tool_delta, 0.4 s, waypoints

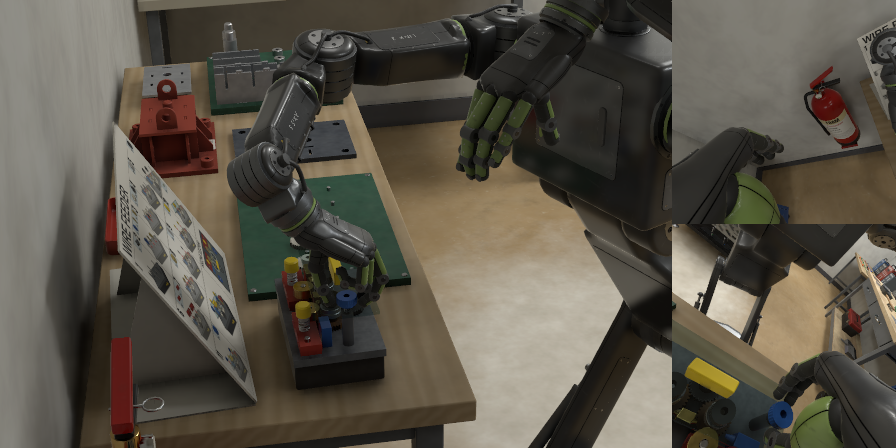R -17 771 1233, -1 100 0, 100 1 9, 30, tips 15 24 124, 23 70 126, 7 70 125, -10 40 66, -21 39 60. L 169 488 1066, 0 100 0, 85 0 53, 96, tips 15 12 123, 21 -106 124, 4 -106 125, -13 -107 122, -28 -104 102. Base. Camera 1766, -2 47 88, 100 4 0

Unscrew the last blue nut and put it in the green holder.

R501501500500500605501t500500500i500500500m500500500r500500500l500500500 L500501500 B500500500
